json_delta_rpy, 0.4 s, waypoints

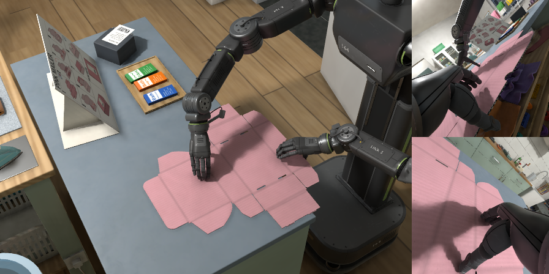R 646 -61 873, 1 1 -100, 44 90 2, 81, tips 13 -11 103, 18 89 104, 3 89 105, -11 90 102, -24 88 86. L 394 48 865, 38 -27 -88, -72 52 -47, 73, tips 14 5 104, 18 -81 105, 3 -81 105, -10 -81 102, -24 -81 89. Base. Camera 1077 807 2089, -30 -59 -75, -87 50 -5

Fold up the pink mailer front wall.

{"right": {"position": {"x": -0.5, "y": -0.3, "z": -5.8}, "rotation": {"roll": -0.9, "pitch": 0.7, "yaw": 0.1}, "thumb": {"thumb_x": -0.1, "thumb_y": 0.5, "thumb_z": 0.2}, "index": {"index_x": 0.1, "index_y": -0.4, "index_z": 0.1}, "middle": {"middle_x": 0.7, "middle_y": 0.4, "middle_z": 1.3}, "ring": {"ring_x": 0.0, "ring_y": -0.2, "ring_z": 0.1}, "little": {"little_x": 0.0, "little_y": -0.1, "little_z": 0.1}}, "left": {"position": {"x": 14.8, "y": -0.2, "z": 79.4}, "rotation": {"roll": 0.0, "pitch": -0.1, "yaw": 0.0}, "grip": 0.73, "thumb": {"thumb_x": -3.0, "thumb_y": -8.0, "thumb_z": 1.0}, "index": {"index_x": -0.1, "index_y": 0.3, "index_z": 0.1}, "middle": {"middle_x": 0.0, "middle_y": -0.2, "middle_z": 0.0}, "ring": {"ring_x": -0.1, "ring_y": 0.0, "ring_z": 0.0}, "little": {"little_x": 0.0, "little_y": -0.3, "little_z": 0.3}}, "base": {"forward": 0.2, "left": 0.0, "turn_left": 0.0}}
